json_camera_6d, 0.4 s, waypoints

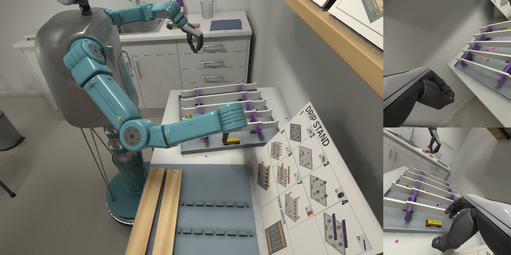R 132 15 812, -3 61 79, 43 -71 56, 64, tips 15 7 125, 21 86 126, 4 86 126. L 22 -402 1187, 8 76 64, -99 -3 16, 0, tips 14 -42 123, 21 -50 125, 4 -49 124. Base. Camera 675, -8 -76 -65
{"right": {"position": [0.132, 0.015, 0.812], "rotation": [-0.903, -0.354, 0.243, 0.428, -0.705, 0.565], "gripper": 0.064, "thumb": [0.015, 0.007, 0.125], "index": [0.021, 0.086, 0.126], "middle": [0.004, 0.086, 0.126]}, "left": {"position": [0.022, -0.402, 1.187], "rotation": [-0.135, 0.648, -0.749, -0.988, -0.027, 0.155], "gripper": 0.000, "thumb": [0.014, -0.042, 0.123], "index": [0.021, -0.050, 0.125], "middle": [0.004, -0.049, 0.124]}, "base": [0.000, 0.000, 0.000]}

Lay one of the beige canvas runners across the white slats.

{"right": {"position": [0.100, 0.065, 0.758], "rotation": [-0.652, -0.630, 0.422, 0.753, -0.604, 0.263], "gripper": 0.064, "thumb": [0.015, 0.007, 0.125], "index": [0.021, 0.087, 0.126], "middle": [0.004, 0.086, 0.126]}, "left": {"position": [0.022, -0.402, 1.187], "rotation": [-0.135, 0.649, -0.749, -0.988, -0.027, 0.155], "gripper": 0.000, "thumb": [0.016, -0.053, 0.119], "index": [0.020, -0.042, 0.122], "middle": [0.004, -0.046, 0.123]}, "base": [0.000, 0.000, 0.000]}
